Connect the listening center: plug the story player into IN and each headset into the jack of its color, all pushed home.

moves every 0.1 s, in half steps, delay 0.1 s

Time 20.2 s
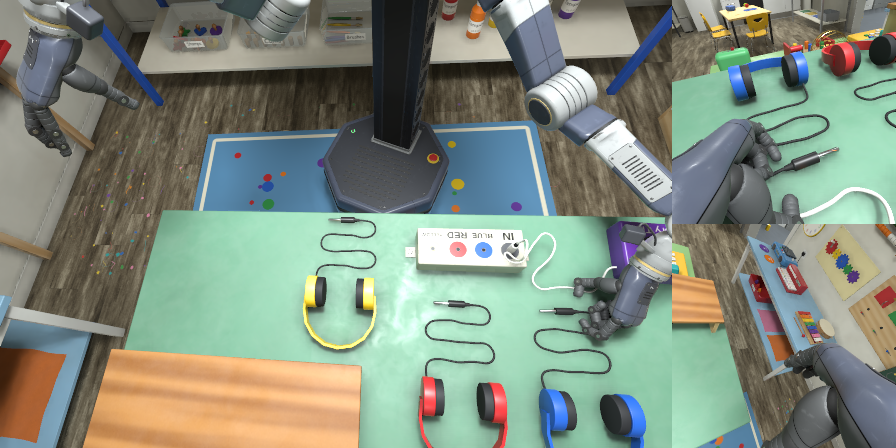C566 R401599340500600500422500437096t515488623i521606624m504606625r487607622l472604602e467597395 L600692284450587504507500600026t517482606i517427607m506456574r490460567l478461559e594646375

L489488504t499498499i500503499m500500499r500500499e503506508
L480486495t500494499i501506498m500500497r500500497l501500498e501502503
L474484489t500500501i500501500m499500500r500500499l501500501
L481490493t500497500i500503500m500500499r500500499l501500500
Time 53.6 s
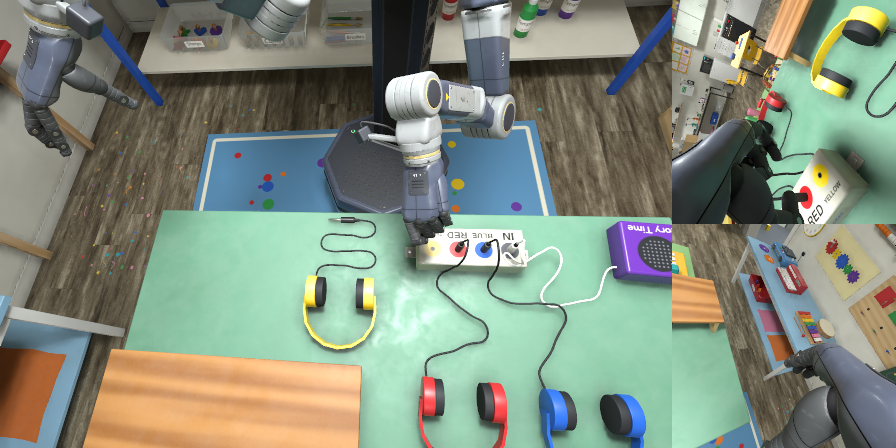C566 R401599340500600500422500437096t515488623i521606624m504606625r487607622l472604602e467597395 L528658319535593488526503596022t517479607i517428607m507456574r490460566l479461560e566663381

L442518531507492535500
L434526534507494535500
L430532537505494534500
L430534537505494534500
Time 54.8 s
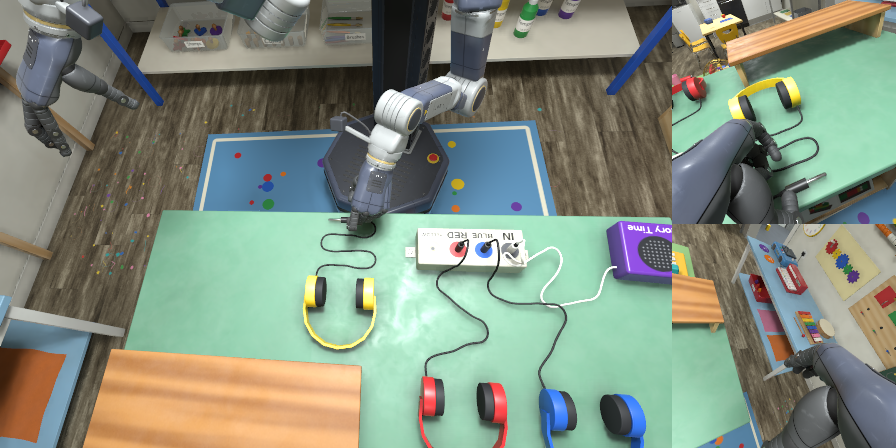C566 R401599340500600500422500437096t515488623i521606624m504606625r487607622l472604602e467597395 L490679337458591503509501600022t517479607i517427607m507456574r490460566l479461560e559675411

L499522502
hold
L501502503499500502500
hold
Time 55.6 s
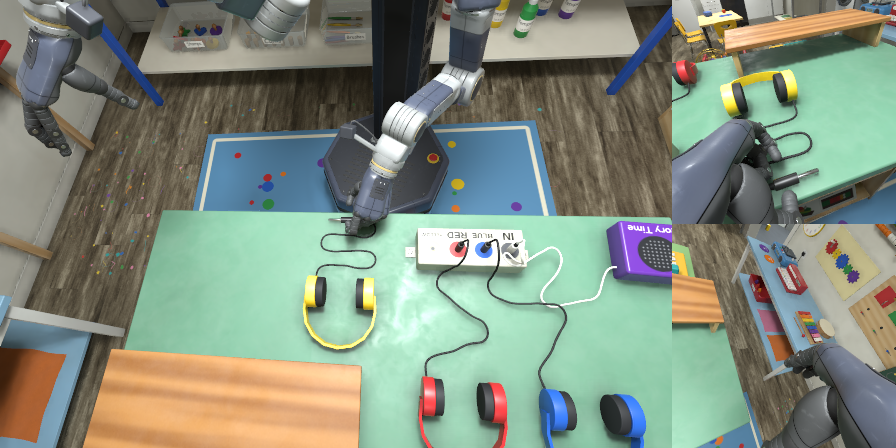C566 R401599340500600500422500437096t515488623i521606624m504606625r487607622l472604602e467597395 L489686337450586503507500600021t517478607i517428607m507456574r490460566l479461560e559676419

L503526499t500498500i500505500
L502520501i500505500
L501514503t501498500i501505500
Lt501497500i501505500
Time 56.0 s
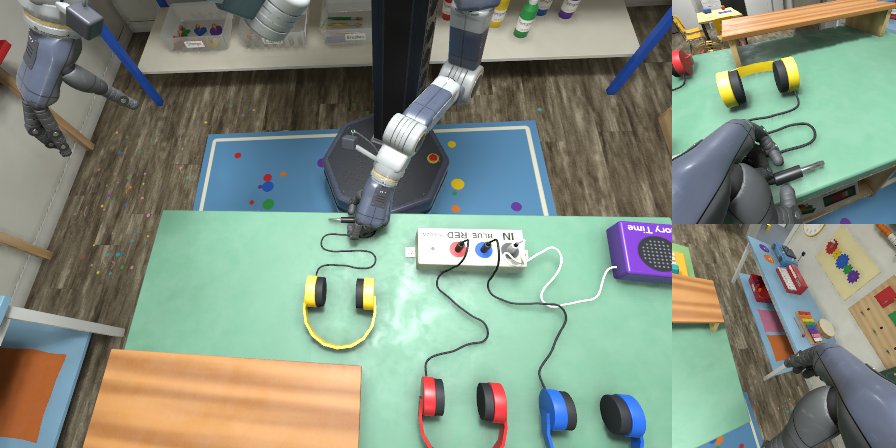C566 R401599340500600500422500437096t515488623i521606624m504606625r487607622l472604602e467597395 L489692336450587504507500600013t517474606i517435608m507456574r490460566l479461560e559676421

L499506502t500496500i500505500
Lt500496500i500505500
Lt500496500i501505500
Lt500497500i501505500
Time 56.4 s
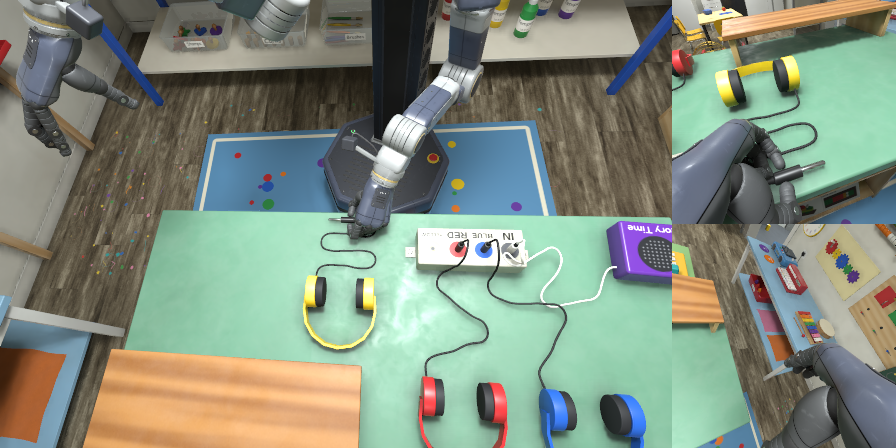C566 R401599340500600500422500437096t515488623i521606624m504606625r487607622l472604602e467597395 L489692336450587503507500600007t518470606i518440608m507456574r490460566l479461560e559676421

Lt500497500i501505500
Lt500499500i500502499
Lt500495498i501506497m500500498r500499498l500500498
Lt501491496i502510495m500500497r500500497
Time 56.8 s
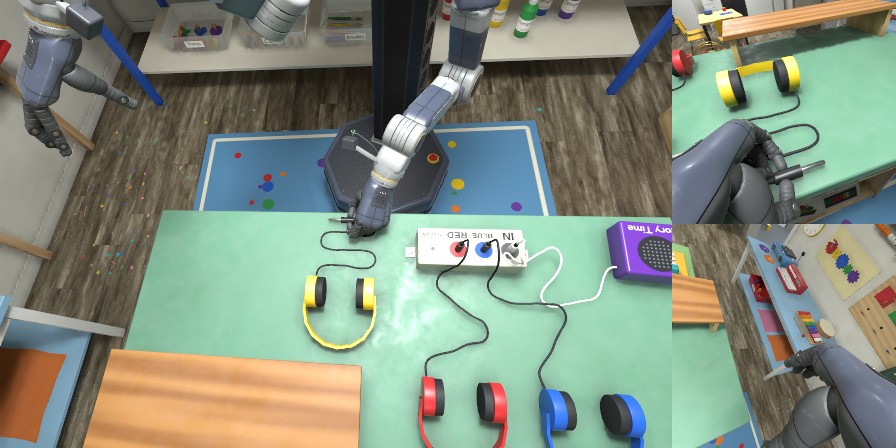C566 R401599340500600500422500437096t515488623i521606624m504606625r487607622l472604602e467597395 L489692336450587503507500600003t518468607i519442609m507456574r490460566l479461560e559676421

Lt501490495i502510494m500500497l501500497
Li501510495m500500497r500500497
Lm500500497r500500497l501499497
Lm500500497r500500497
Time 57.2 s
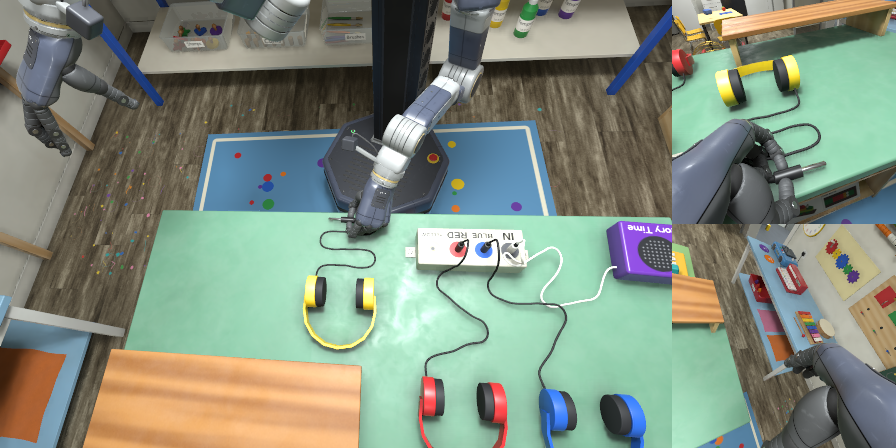C566 R401599340500600500422500437096t515488623i521606624m504606625r487607622l472604602e467597395 L489692336450587503507500600002t518466606i520443608m507456570r490460563l479461557e559676421

L500504504m500500497r500500497l500500498
L503496508m500500497r500499497l500500498
L505484516499502497500
L507470517494506486500t501492496i502509495m500500497r500499498l500499498
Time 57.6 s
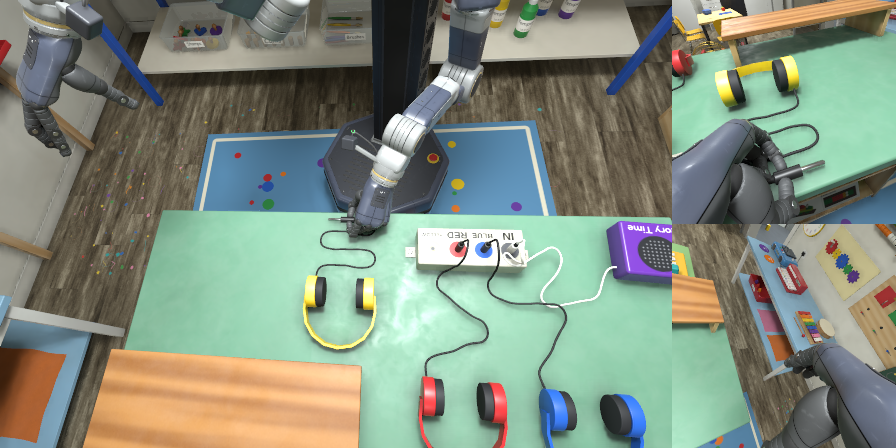C566 R401599340500600500422500437096t515488623i521606624m504606625r487607622l472604602e467597395 L489691336451587503507500600001t518466606i519443608m507456566r490460559l479460554e559676421

L510460516487508473500t500495498i501507497r500499498l500499498
L512458513485510468500i501506497m500499498
L514460512486512466500r500499499l500499499
L517462511486512466500t500494497i501508496r500499499
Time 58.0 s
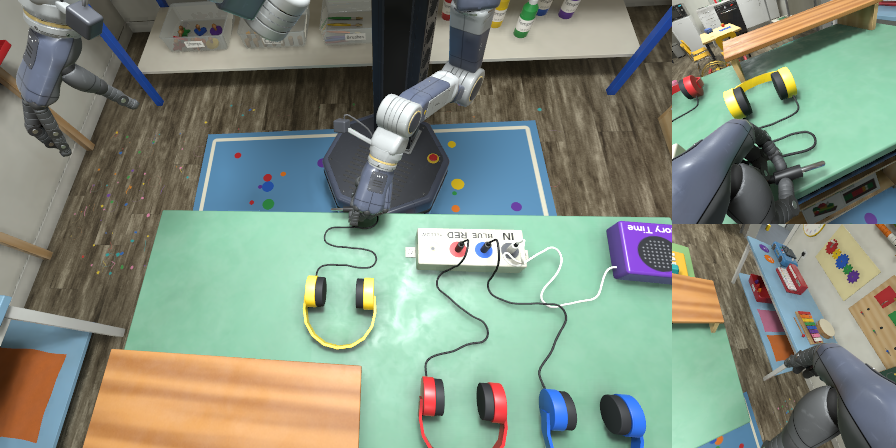C566 R401599340500600500422500437096t515488623i521606624m504606625r487607622l472604602e467597395 L492684339466594499513506599002t518466606i518443609m507456563r490459557l478459551e559676418

L519466512485510468500t501493497
L522468509485510468500t501492496i502509495r499499499e502494465
L523468507485512468500t500495498i501507497
L524472505486510466500
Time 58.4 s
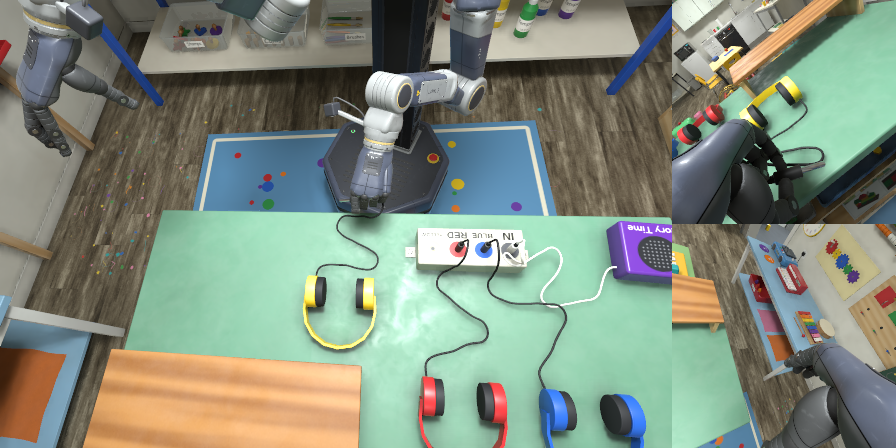C566 R401599340500600500422500437096t515488623i521606624m504606625r487607622l472604602e467597395 L497676341490599489524513596002t518466606i518443609m507455563r490458556l478458551e559675410

L524474505486510466500t500496498i501506497
L525476504487512469500
L528478503487512469500r500500501
L529480501485510468500
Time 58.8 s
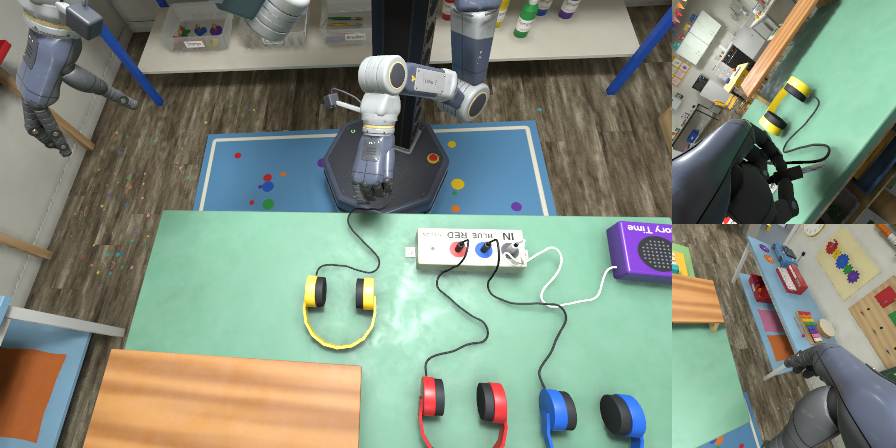C566 R401599340500600500422500437096t515488623i521606624m504606625r487607622l472604602e467597395 L504669341514597478536516592002t517466607i518443609m507455563r489457556l478458551e559674405

L529482501485510468500
L528484498485510468500
L528488498486512466500
L527490496486512466500
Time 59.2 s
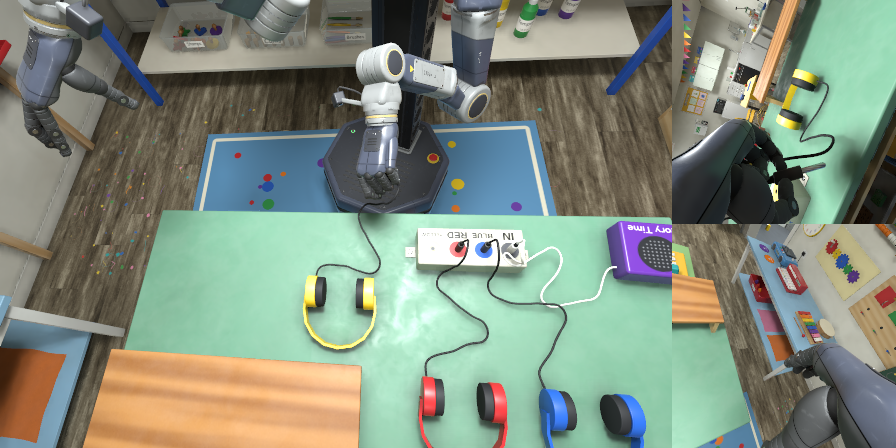C566 R401599340500600500422500437096t515488623i521606624m504606625r487607622l472604602e467597395 L511664340535587465547516587002t517466607i518443609m507455563r490457557l478458551e559674405

L527490496485510468500
L525494495485510468500
L525496490485510468500
L525498490485512468500
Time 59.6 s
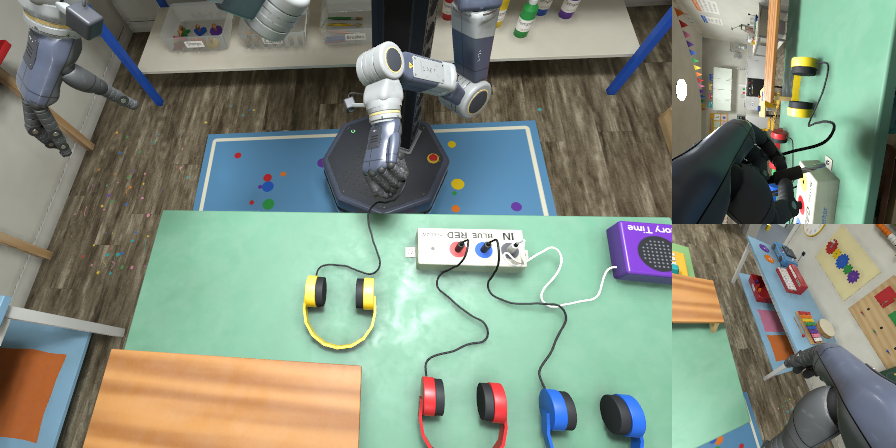C566 R401599340500600500422500437096t515488623i521606624m504606625r487607622l472604602e467597395 L517662339552571453558512581002t517466606i518443609m507455563r490457557l478458551e561675410

L524500488485512468500
L531502478485508472500t501494498i502508496
L542506465488506479500t501495498i502507496
L549512446495504488500t501494497i501508496
